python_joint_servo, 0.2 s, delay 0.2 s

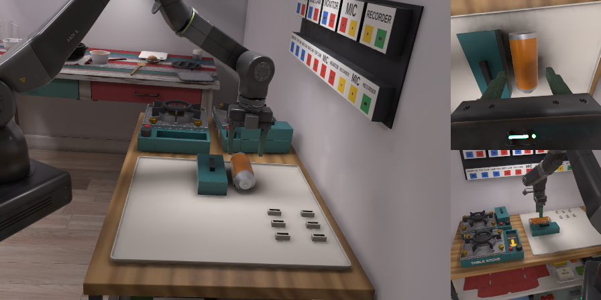R joints 41 53 66 0 61 -71, 473 -445 93, 0 0 -100, 51 -86 0, 72. Torso joints 439. Base. Camera -517 -817 532, 85 37 -39, 43 -90 10
arm.servo_j([0.715, 0.924, 1.159, 0.001, 1.060, -1.247])
arm.gripper.move(0.072)
torso.move(0.439)
base.move(0.000, 0.000, 0.000)

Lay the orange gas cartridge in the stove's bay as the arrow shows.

arm.servo_j([0.712, 0.928, 1.166, 0.000, 1.049, -1.244])
